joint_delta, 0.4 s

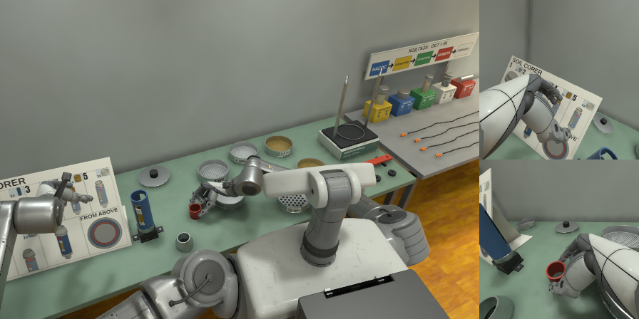R joints 54 24 -52 95 -127 49 -114, 549 185 792, -24 66 -71, 94 34 0, 25, tips 14 22 134, 17 80 136, 6 47 80, -11 44 71. L joints 124 138 -112 119 -95 48 -105, 467 511 1032, 57 -48 -67, -64 -77 0, 62, tips 12 -12 134, 25 -90 136, 7 -90 135, -11 -43 71. Torso joints 565. Base. Camera -304 260 1711, 75 -20 -63, -26 -97 1

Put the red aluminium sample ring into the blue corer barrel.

R527496511512505529523483t501519496i502482495m500500494r500500495 L500501500500500500499501t500500500i500500500m500500500r500499500 B500500500
